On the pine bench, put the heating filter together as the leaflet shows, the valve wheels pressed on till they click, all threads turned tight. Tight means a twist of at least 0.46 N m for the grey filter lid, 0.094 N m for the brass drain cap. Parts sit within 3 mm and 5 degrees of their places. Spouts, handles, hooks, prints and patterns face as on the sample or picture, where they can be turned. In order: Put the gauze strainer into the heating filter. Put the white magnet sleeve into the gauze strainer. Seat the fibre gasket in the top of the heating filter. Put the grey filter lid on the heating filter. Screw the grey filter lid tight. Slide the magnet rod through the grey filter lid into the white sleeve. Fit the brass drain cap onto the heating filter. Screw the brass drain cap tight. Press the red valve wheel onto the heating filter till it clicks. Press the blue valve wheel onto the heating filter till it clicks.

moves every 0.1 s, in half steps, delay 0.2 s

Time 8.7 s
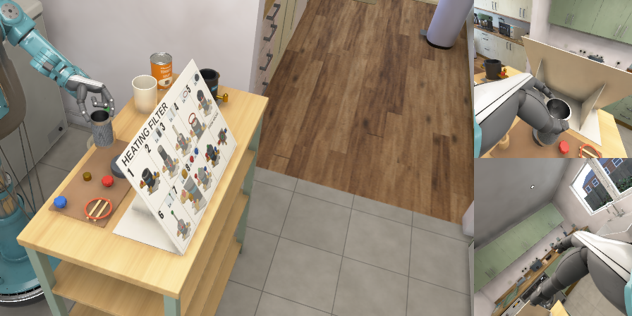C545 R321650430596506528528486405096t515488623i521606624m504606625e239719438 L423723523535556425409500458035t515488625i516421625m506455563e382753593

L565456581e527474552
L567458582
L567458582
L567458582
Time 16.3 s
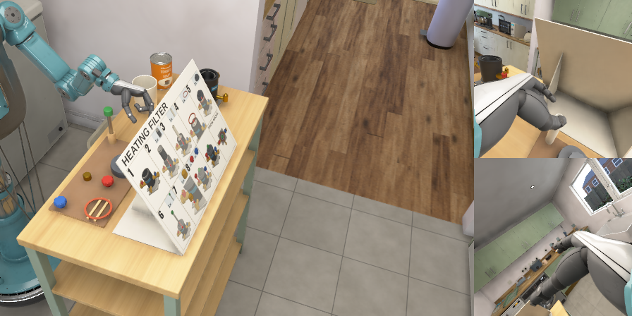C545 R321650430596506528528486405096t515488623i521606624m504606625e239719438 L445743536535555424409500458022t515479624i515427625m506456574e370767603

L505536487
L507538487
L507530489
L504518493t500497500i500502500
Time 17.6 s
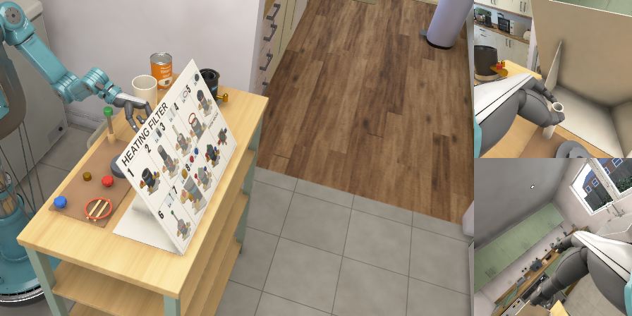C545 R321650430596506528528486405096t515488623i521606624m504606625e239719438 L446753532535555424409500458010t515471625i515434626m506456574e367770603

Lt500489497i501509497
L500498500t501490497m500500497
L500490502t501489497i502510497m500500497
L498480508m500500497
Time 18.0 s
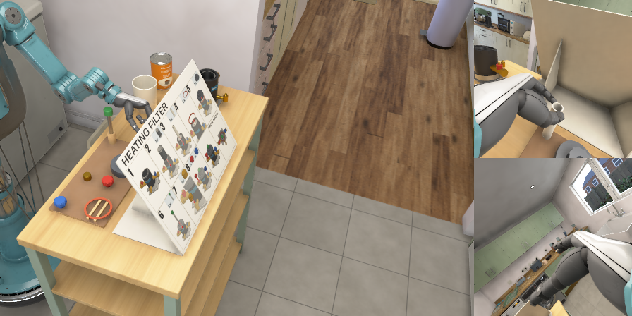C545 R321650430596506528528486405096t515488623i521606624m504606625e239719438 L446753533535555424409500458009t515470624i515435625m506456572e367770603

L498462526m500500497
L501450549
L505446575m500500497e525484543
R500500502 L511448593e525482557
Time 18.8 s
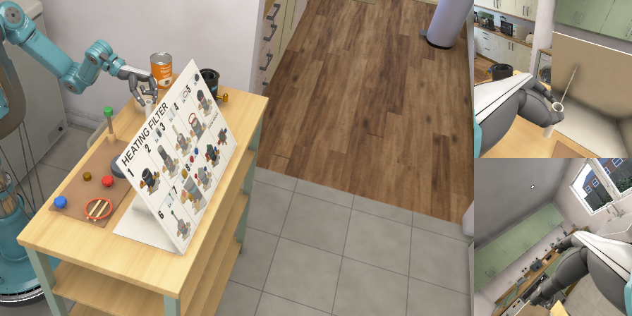C545 R321650430596506528528486405096t515488623i521606624m504606625e239720438 L451735558535555424409500458009t515470624i516435625m507456565e375764617

L551464595m500499499e524466547
L556464592500498500500e525462543
L561466589
L565468588
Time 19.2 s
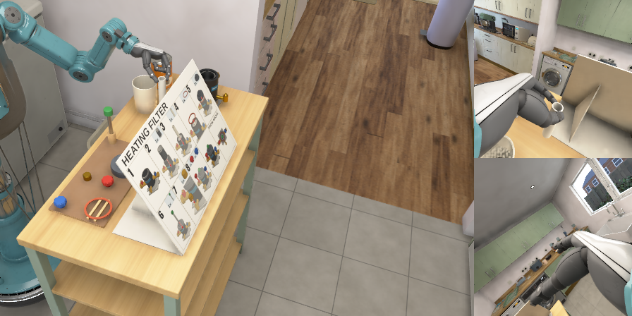C545 R321650430596506528528486405096t515488623i521606624m504606625e239719438 L460728576534555424409500459009t515470624i516435625m507455563e380757627

L570470585
L574474579
L577478574
L579484566
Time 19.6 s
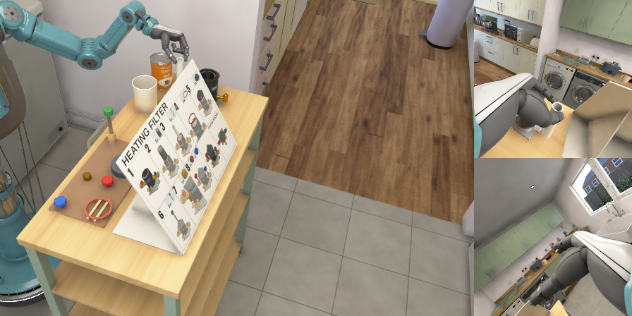C545 R321650430596506528528486405096t515488623i521606624m504606625e239719438 L476720596534555424409500458009t515470624i516435625m507455563e386746633

L571494554
L558502541
L539506526
L522508511
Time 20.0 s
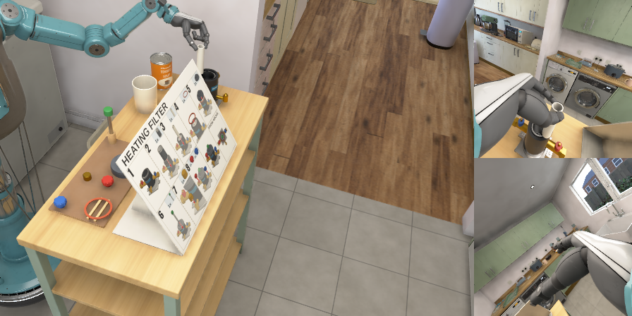C545 R321650430596506528528486405096t515488623i521606624m504606625e239719438 L490718608534555424409499458009t515470624i516435625m507455563e392734633

L510506502
hold
hold
hold
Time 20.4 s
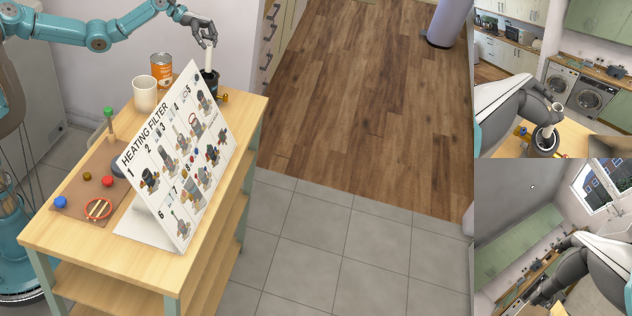C545 R321650430596506528528486405096t515488623i521606624m504606625e239719438 L494720610535555424409500458009t515470624i516435625m507455563e393732633

L498506500
L497514497
L497526497
L497538497
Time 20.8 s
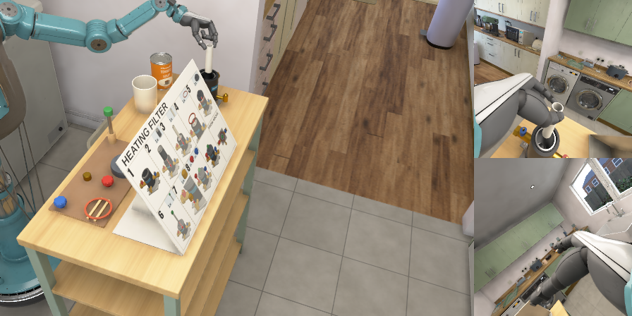C545 R321650430596506528528486405096t515488623i521606624m504606625e239719438 L494720610535555425409500458009t515470624i516435625m507455563e392733633

L498550500
L498558500
L500560500t503489497
L500560498
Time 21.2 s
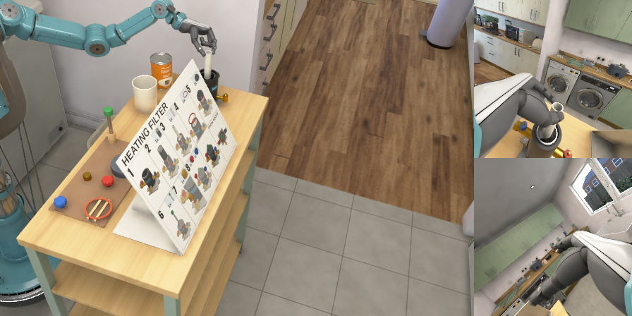C545 R321650430596506528528486405096t515488623i521606624m504606625e239719438 L493731610535555425409500458009t515470624i516435625m507455563e390739633

L500558500
L500552500
L500542500t500490497
L500532500
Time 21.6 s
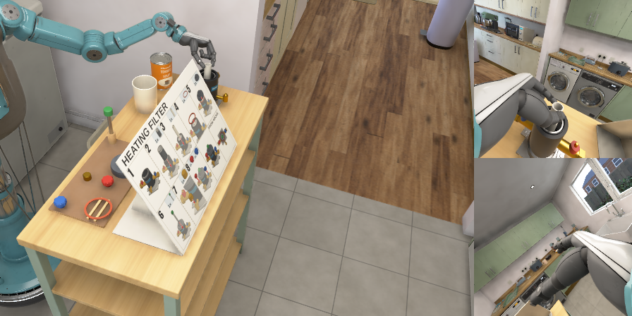C545 R321650430596506528528486405096t515488623i521606624m504606625e239719438 L493743609535555424409500458009t517470624i516435625m507455563e387745633

L499526498
L499524496
L501522496t496492498
Lt496494499i500508498
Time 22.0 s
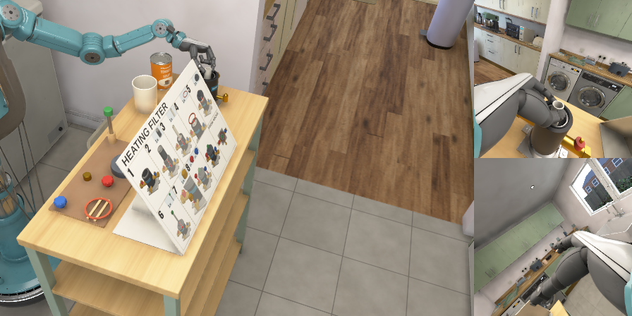C545 R321650430596506528528486405096t515488623i521606624m504606625e239719438 L493745610536554424410501457008t520468624i516434625m507455563e386746633

L501520496t499498500i500503500
Lt501500500i500499500
Lt501501500
Lt500502500i500498500
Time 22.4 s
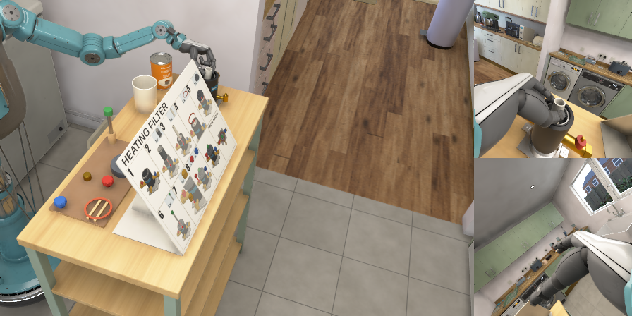C545 R321650430596506528528486405096t515488623i521606624m504606625e239719438 L493747610536555424409500458010t520469624i516433626m507455563e386747633

L500502498t500503500i500498500
Li501498500
hold
L500500500i500499500
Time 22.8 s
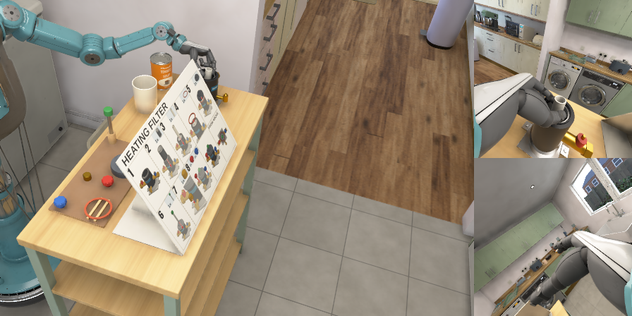C545 R321650430596506528528486405096t515488623i521606624m504606625e239719438 L493748609535555424409500458014t520472624i516431625m507455563e386747633

Lt498503500i499500500m500501505
Lt497503500m500501507
hold
L500496500
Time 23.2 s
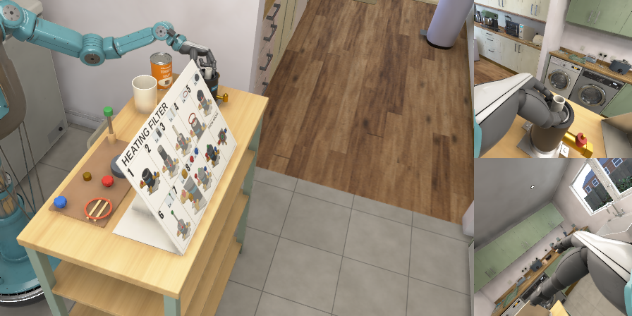C545 R321650430596506528528486405096t515488623i521606624m504606625e239719438 L493748609535555424409500458015t518474624i516431625m507456567e386747633

L500486500
L500472500t500501500
L500466500t499501500m500500502
L500470500t499502500
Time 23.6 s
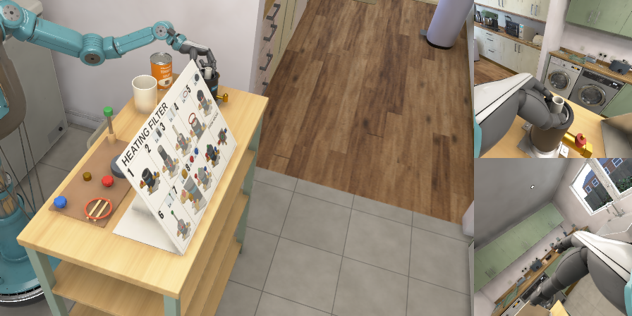C545 R321650430596506528528486405096t515488623i521606624m504606625e239719438 L493746609535555424409500458016t517475624i515430625m507456570e386746633

L500482500i500499500m500500502
Lt499501500m500500502
hold
Lm500500502
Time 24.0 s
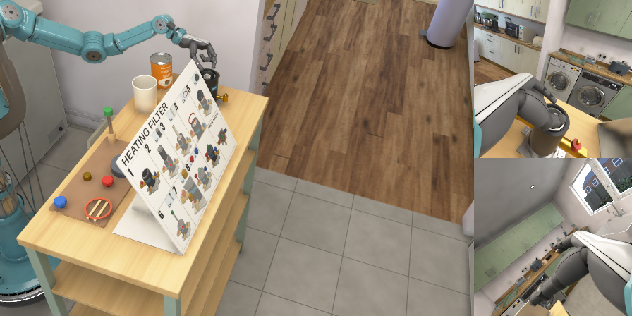C545 R321650430596506528528486405096t515488623i521606624m504606625e239719438 L493741609535555425409500458018t516476624i515430625m507456572e387744633

hold
hold
hold
Lt500501500i500499500
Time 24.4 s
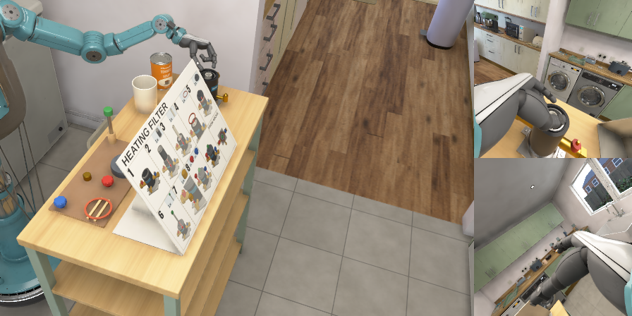C545 R321650430596506528528486405096t515488623i521606624m504606625e239719438 L493741609535555425409500458019t516476624i516429625m507456574e387744633

Lt499507502i499492502
Lt499518502i499480501
Lt500528500i500474500
Lt501528498i501474497
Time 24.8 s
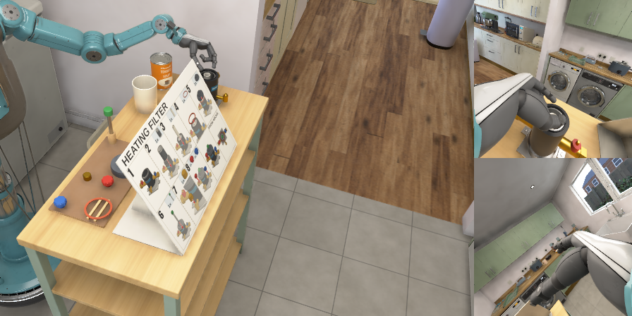C545 R321650430596506528528486405096t515488623i521606624m504606625e239719438 L493741609535555424409500458030t515484626i515420627m507456574e387744633

hold
Lt500510498
hold
hold
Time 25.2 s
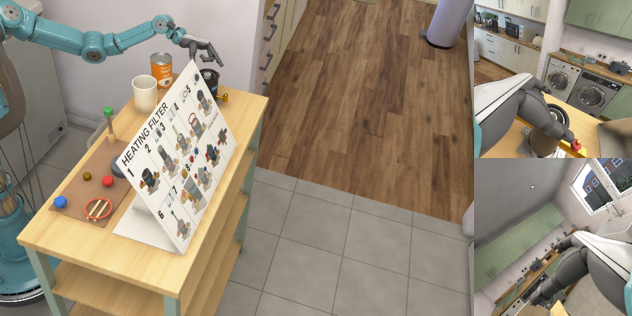C545 R321650430596506528528486405096t515488623i521606624m504606625e239719438 L493741609535555424409500458070t516511623i516396624m507456574e387744633

hold
hold
hold
L490490491504504499500
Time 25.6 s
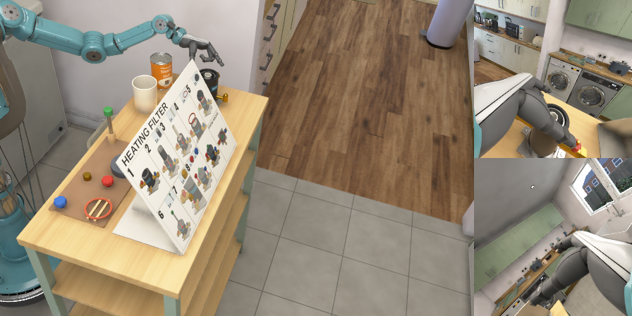C545 R321650430596506528528486405096t515488623i521606624m504606625e239719438 L493741609535555424409500458071t515512623i516396624m507456574e387744633

L476478480506508499500t500492502i500503501
L454472460513512499500t500487501i500509501
L436472442517516498500t500485500i500512501
L427480427519518498500t500488496i500510500
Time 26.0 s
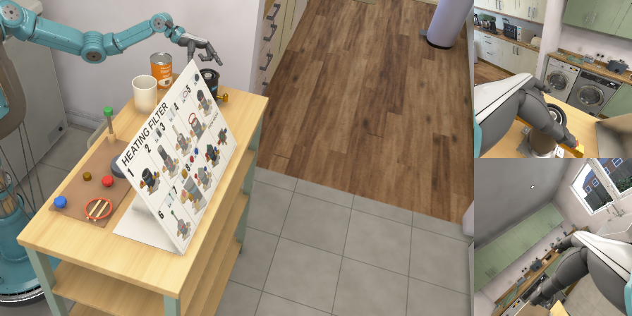C545 R321650430596506528528486405096t515488623i521606624m504606625e239719438 L490738606533558425408502461067t515509624i516398625m507456574e386746634

L424490420518518500500t500490490i500505498
L426498414518520500500t500488484i499507490
L426500413519520498500t500490486i500511483
L429504409519520498500t501489491i501510484
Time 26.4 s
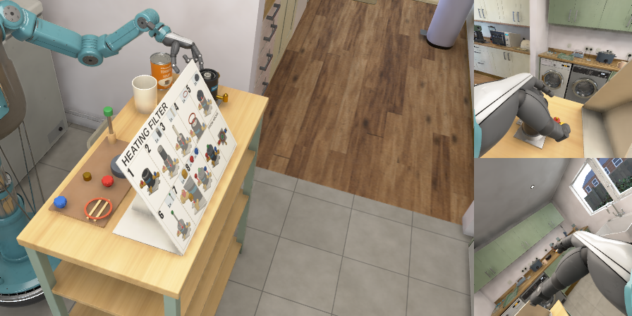C545 R321650430596506528528486405096t515488623i521606624m504606625e239719438 L474735591525568431404508473043t516491618i516411625m507456574e383751634

L432504408519520498500t501489497i501509491
L434506406521520499500t501489499i501510497
L436508405520520501500t501491499i501510499
L438510405518520500500t501494500i502511500
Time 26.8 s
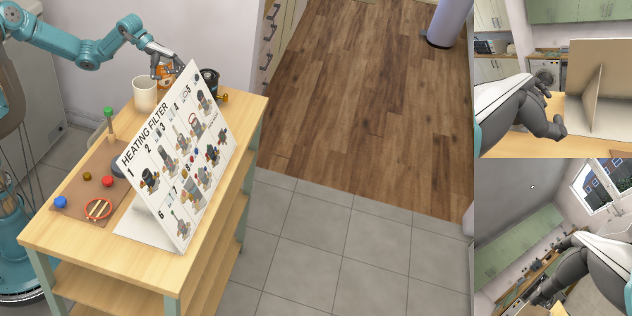C545 R321650430596506528528486405096t515488623i521606624m504606625e239719438 L458736572517577438401512488022t517477607i516425608m507456574e382753629

L441510404519520498500i501505500
L443510402519518498500t500497500i500505500
L444512400518518500500t499504499i500502499
L446514399518520500500t500504500i500502500
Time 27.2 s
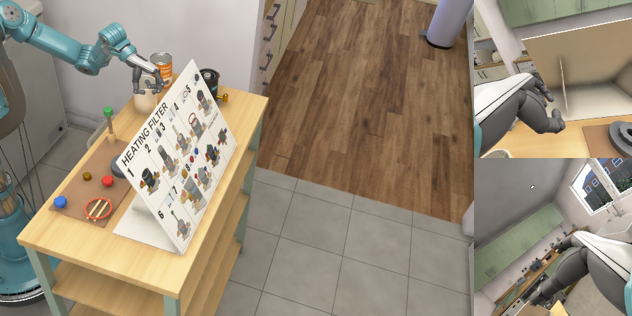C545 R321650430596506528528486405096t515488623i521606624m504606625e239719438 L445739552510585449401514504009t518470607i518436608m507456574e385752619

L448516399519520498500t500499500
L450516398519518498500t500499499i500502499
L453516396519518498500t500499500i500501500
L455520397519518498500t501500500
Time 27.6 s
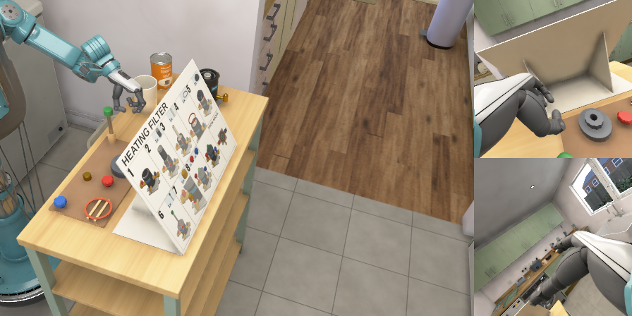C545 R321650430596506528528486405096t515488623i521606624m504606625e239719438 L433742531504592460403513520009t517471607i518438608m507456574e387750604

L457524395519520498500t500497499i500502499m500500499
L459526396519520498500t500499500i500499500m499500500e500462430
L462528394519518498500t500499500i500499500e500452432
L467534398519518498500m500500501e489458425
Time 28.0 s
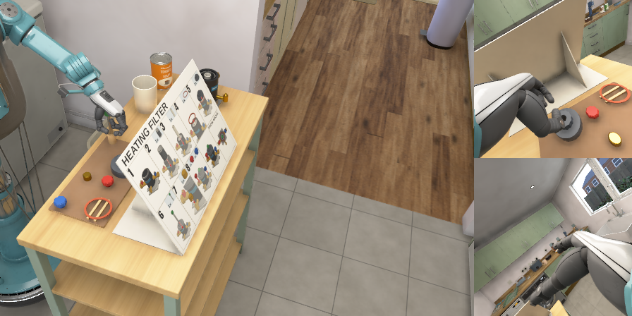C545 R321650430596506528528486405096t515488623i521606624m504606625e239719438 L423747509501597474407510535006t518469606i518439607m507456574e386744587

L471542398519518498500
L476550404517518498500
L479556415517518498500e471458431
L486558437515514499500e479456450
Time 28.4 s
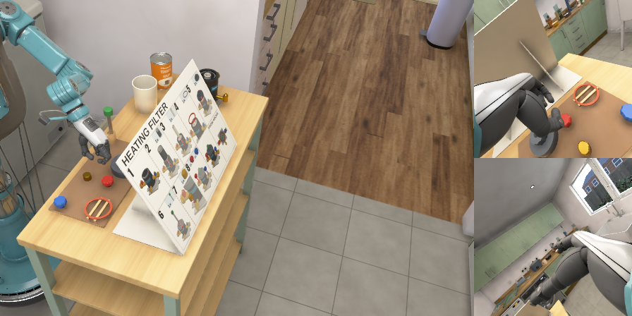C545 R321651430596506528528486405096t515488623i521606624m504606625e239719438 L415756486500600490413504549006t518469606i518438608m506456574e381735570

L496552458510510500500e483464467
L499538477504508499500e492480482
L500524492502504499500e498492493
L500512498500502500500
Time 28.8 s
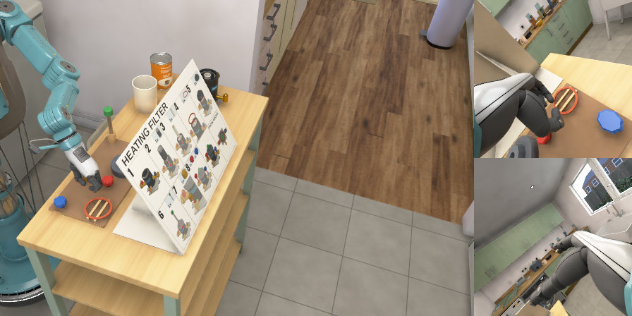C545 R321650430596506528528486405096t515488623i521606624m504606625e239719438 L413766476500600499418500557007t518469606i518438608m506456574e377728562

hold
hold
hold
L500514500
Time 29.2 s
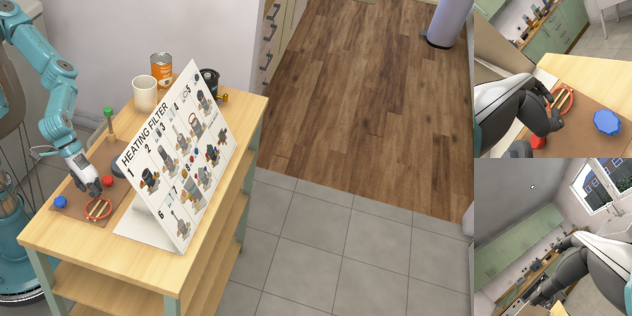C545 R321650430596506528528486405096t515488623i521606624m504606625e239719439 L413768476500600500418500558007t518469606i518438608m506456574e377727562

L500528498e502498500
L500538498e502496499
L502538499e500498498
L500532500e500502498
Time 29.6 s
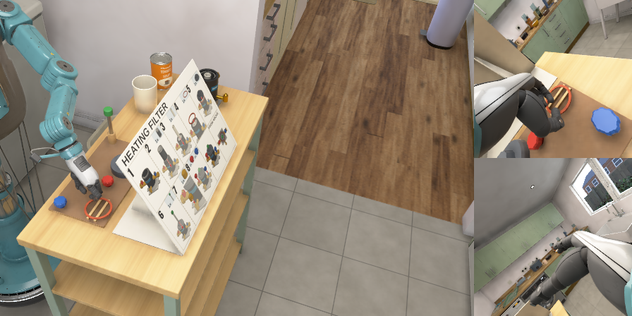C545 R321650430596506528528486405096t515488623i521606624m504606625e239719438 L413773475500600500418500558007t518469606i518438608m506456574e377727562

L500518500t500498500i500502500e500500498
L500508500t500495500i501505500e502496499
L500504500e502496499
Li501505500e502498499
